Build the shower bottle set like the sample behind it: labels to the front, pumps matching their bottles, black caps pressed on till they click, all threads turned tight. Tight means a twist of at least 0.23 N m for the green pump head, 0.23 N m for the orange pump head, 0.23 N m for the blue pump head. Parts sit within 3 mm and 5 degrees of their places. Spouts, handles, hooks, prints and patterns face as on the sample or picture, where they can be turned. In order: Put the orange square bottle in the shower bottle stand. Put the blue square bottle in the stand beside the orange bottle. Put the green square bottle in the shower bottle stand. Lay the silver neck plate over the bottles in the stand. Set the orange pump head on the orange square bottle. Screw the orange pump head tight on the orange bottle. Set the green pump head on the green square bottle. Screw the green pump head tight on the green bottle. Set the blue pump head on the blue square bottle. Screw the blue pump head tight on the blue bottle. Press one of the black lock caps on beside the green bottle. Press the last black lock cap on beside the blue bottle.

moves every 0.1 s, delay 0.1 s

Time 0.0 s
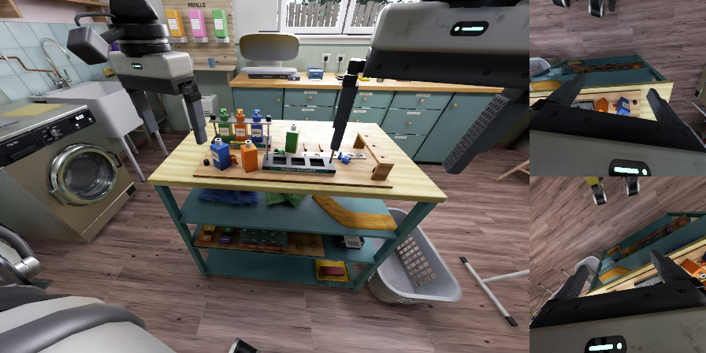C539 R536529295500600500408500539110e593487252 L457539328500600500408500539110e397491288 E523540

hold
E490503
E467511
E442520
E430524
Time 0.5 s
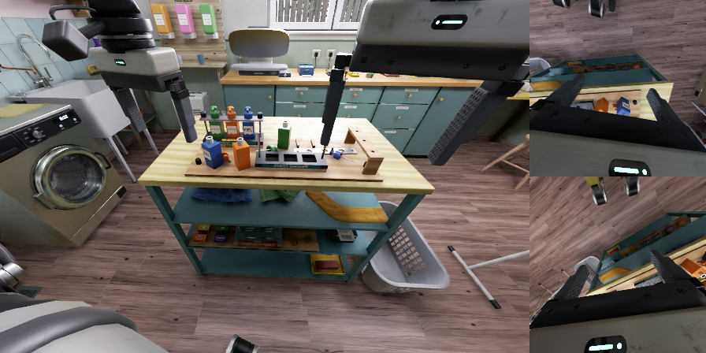C542 R528528299500600500404500529110e589486262 L446538323500600500404500529110e391490276 E517542

E441520
hold
hold
hold
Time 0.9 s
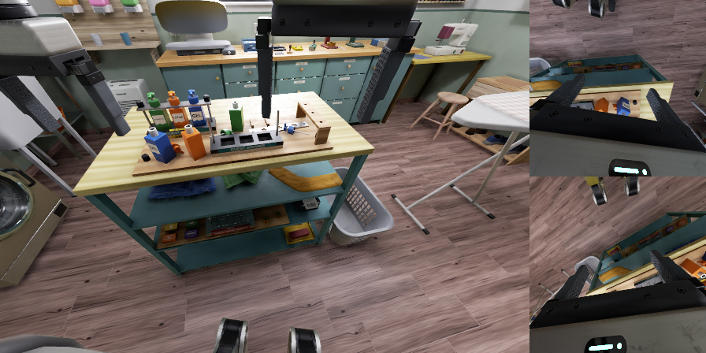C545 R514527304500600500400500509110e581485281 L429537311500600500400500509110e384489255 E505546

hold
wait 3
B503500501
B512500506
B524500512
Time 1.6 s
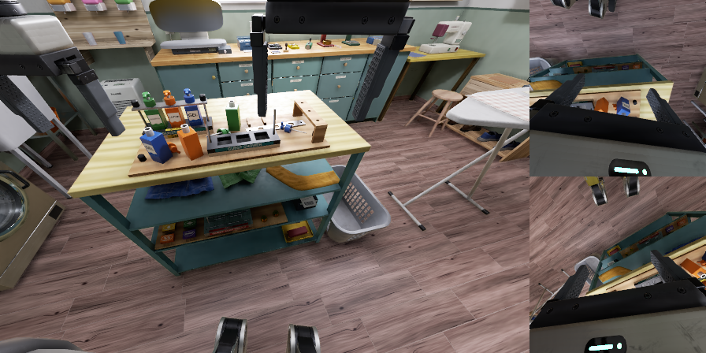C545 R514527304500600500400500509110e581485281 L428537311500600500400500508110e384489254 E505546

B536501519
B547501524
B555501528
B560501530
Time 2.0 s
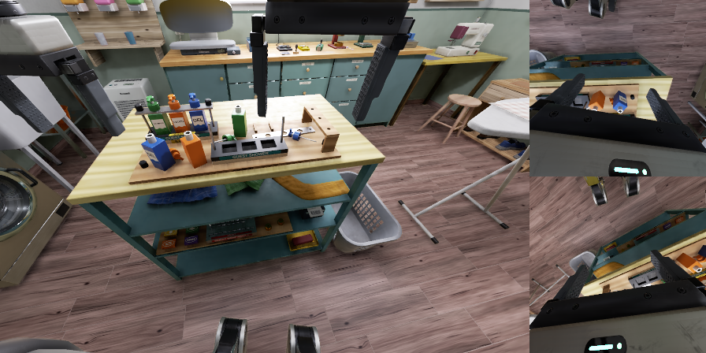C545 R514527304500600500400500509110e581485281 L428537311500600500400500508110e384489254 E505546

B562502531
R499500500 L499500500 B562502532
B559502531
B554502528
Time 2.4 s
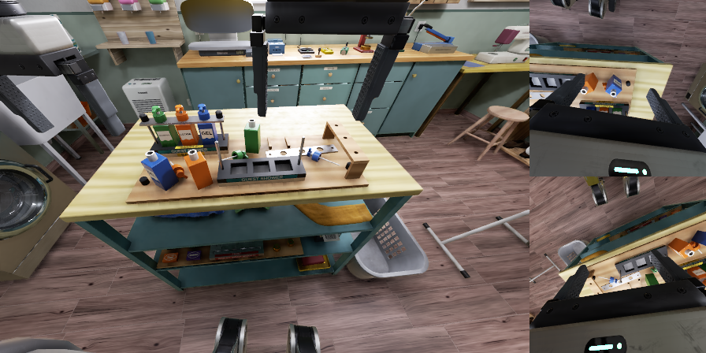C546 R513527304500600500400500509110e581485281 L428537311500600500400500508110e384489254 E505546

B546501523
B536501518
B525500513
B512500507
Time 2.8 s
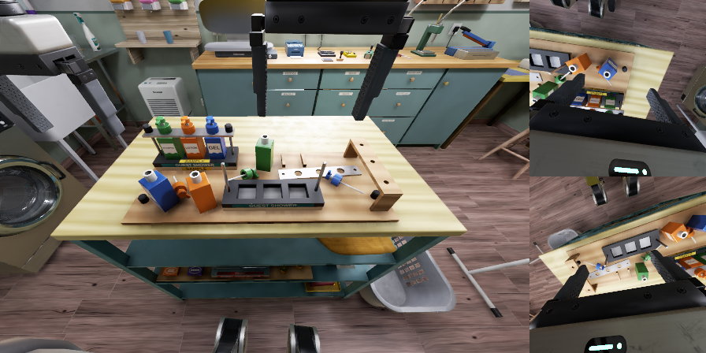C546 R513527304500600500400500509110e580485282 L428537311500600500400500508110e384489254 E505546

hold
L501499498
hold
hold
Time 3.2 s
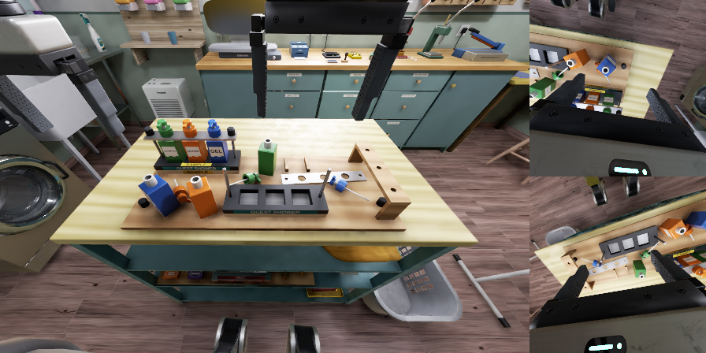C545 R513527304500600500400500509110e581485281 L428537311500600500400500508110e384489254 E505546

hold
hold
hold
L499500500
L498500500500498499500
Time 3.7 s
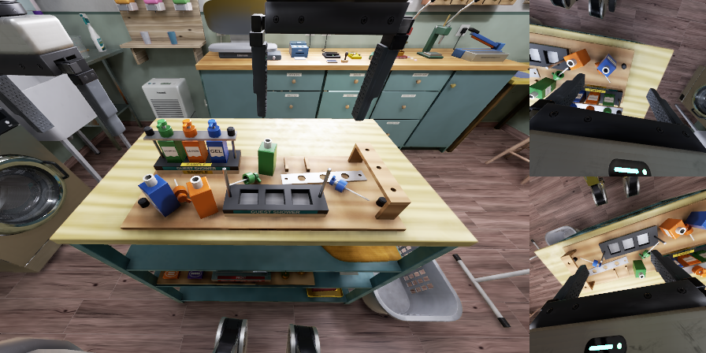C546 R513527304500600500400500509110e581485281 L428537311500600500400500508110e384489254 E505546

L496500499501497499500
L493499499501496498500
L491499498501494497500e495505491
L490500498501492497500e494505489
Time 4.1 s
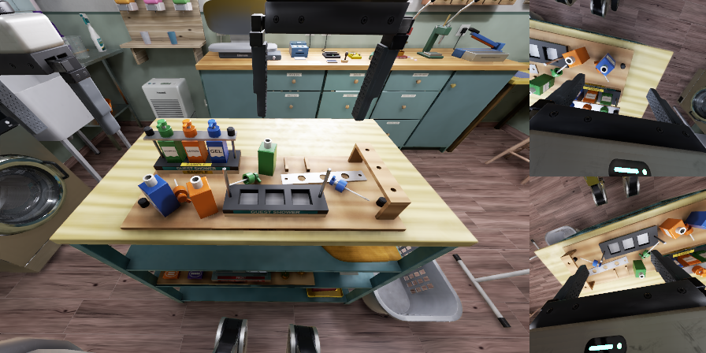C546 R513527304500600500400500509110e581485281 L425536310503600501400503502110e382491251 E505546

L489501497501491496500e493508489
L487502497501491495500e491512488
L487502497501490494500e491514488
L488503497500489494500e490516488
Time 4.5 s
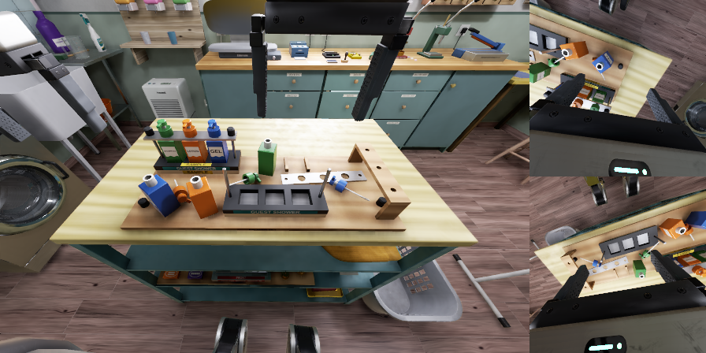C546 R513527304500600500400500509110e581485281 L420537309510599504401511488110e378496246 E505546

L489505496500489493500e490518489
L490507497500489492500e490521490
L492508497499489491500e491523492
L495509498499490491500e491525494
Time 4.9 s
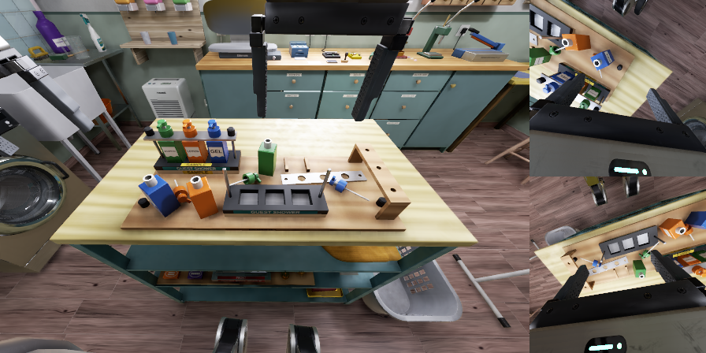C546 R513527304500600500400500509110e581485281 L416539308520598506406521473110e375503243 E505546

L499511499498491490500e492526497
L503512501497492490500e493527501
L507511502497493490500e494529504
L511511503497495490500e496527508
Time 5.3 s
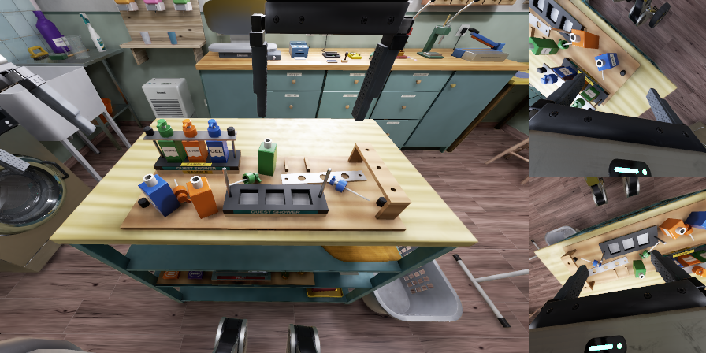C546 R513527304500600500400500509110e581485281 L417545308536593506416535459110e370518242 E505546

L515511504496496491500e497527513
L519510506496497492500e499526517
L522508507496499493500e502524521
Re500498499 L525506507496501494500e504520524
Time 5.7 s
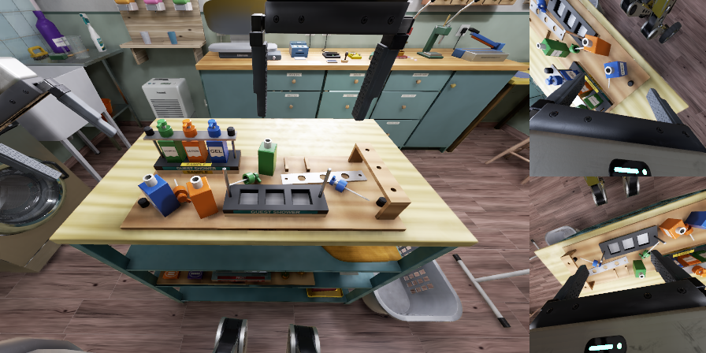C546 R513527304500600500400500509110e581485281 L425549310547588503423543453110e370529249 E505546

L528503507496502495500e505515527
L532501506496503497500e507511530
L532500505496503499500e509504531
L530498504497504501500e511500531
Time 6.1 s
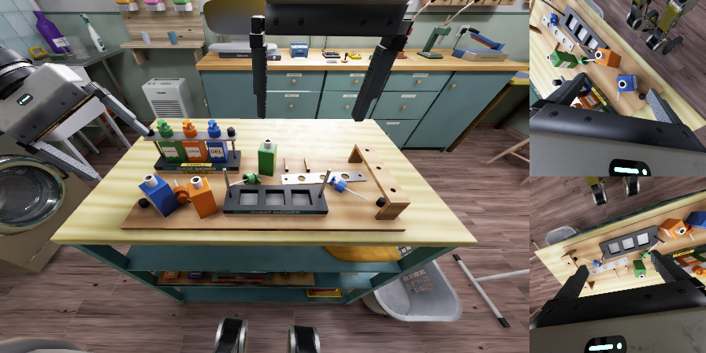C546 R513527304500600500400500509110e581484281 L438550313551586495423543453110e373534261 E505546

L529497504497504503500e512496531
L529497503498504505500e513491530
Re499500500 L527496501499504506500e514487527
L524496500499503508500e515484524
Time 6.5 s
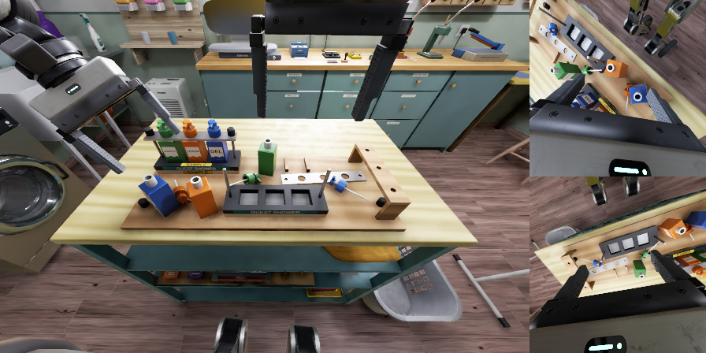C546 R513527304500600500400500509110e581484281 L449549314546588490418537456110e378532272 E505546

L521496500500502509500e515481522
L518496500501502510500e515478519
L515495499502501510500e515477516
L513495500502500510500e514476513
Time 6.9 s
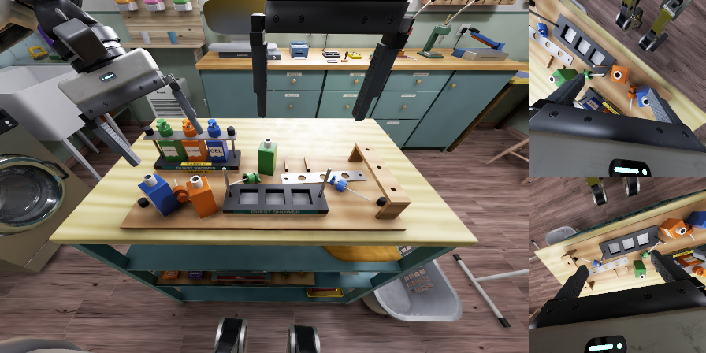C546 R513527304500600500400500509110e581484281 L458547314532594488412525459110e384523282 E505546

L510496500502499510500e513477510
L507496500503499510500e513478508
L505497500503499510500e512479506
L503497501503498509500e511480504
